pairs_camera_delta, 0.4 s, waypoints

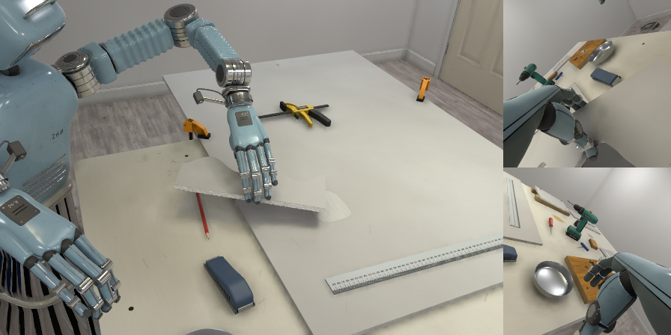R -258 165 698, -2 82 57, 89 27 -36, 108, tips 16 23 126, 25 155 127, 7 155 127, -11 156 122, -28 156 103. L -18 20 1122, 1 80 61, -24 -59 77, 91, tips 12 -67 128, 25 -170 121, 7 -177 123, -15 -186 110, -35 -168 90. Camera 1590, 2 -82 -57

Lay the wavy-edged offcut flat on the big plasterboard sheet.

R: position x=+0 y=+0 z=+0 | L: position x=+115 y=-33 z=+56 rotation rx=+0.6 ry=-20.8 rz=-14.9 grip=-15 thumb thumb_x=+2 thumb_y=-17 thumb_z=-3 index index_x=-1 index_y=+11 index_z=+6 middle middle_x=+0 middle_y=+12 middle_z=+5 ring ring_x=+0 ring_y=+0 ring_z=+0 little little_x=+0 little_y=+0 little_z=+0
